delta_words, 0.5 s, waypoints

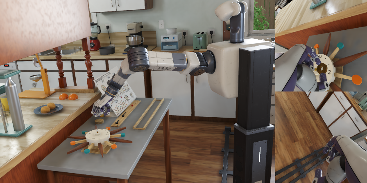R 630 576 2085, 0 100 0, -28 0 96, 27, tips 16 18 107, 16 76 107, 6 44 74, -10 41 66, -22 39 60. L -252 642 1598, 0 100 1, 94 0 35, 13, tips 18 -28 107, 18 -65 108, 6 -45 63, -10 -43 56, -22 -42 51. Base. Camera 1593, -2 30 95, 100 8 0

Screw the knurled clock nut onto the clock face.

R left 1 close 1t500500500i500500501m500500499r500500499l500500500 L left 22 down 27 near 74 ccw 15 close 13t500498499i500505498m500500500r500500500l500500501 B500500500
